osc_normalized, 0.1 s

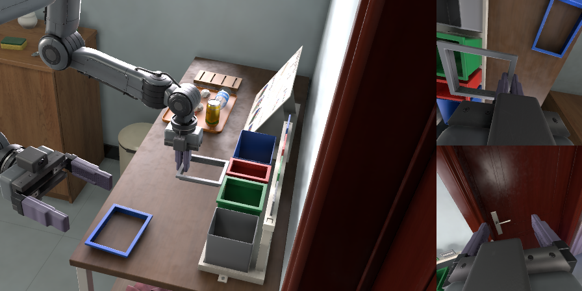R 438 -246 1286, 100 0 -4, 0 -100 0, 94. L 344 259 965, 4 -3 -100, -97 -22 -4, 10. Base. Camera 815 -651 1797, -30 75 -59, 90 44 9

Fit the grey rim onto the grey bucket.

[0.000, 0.000, 0.000, 0.000, 0.000, 0.000, -1.00, 0.147, -0.105, -0.005, -0.006, -0.009, 0.000, 1.00, 0.000, 0.000, 0.000]
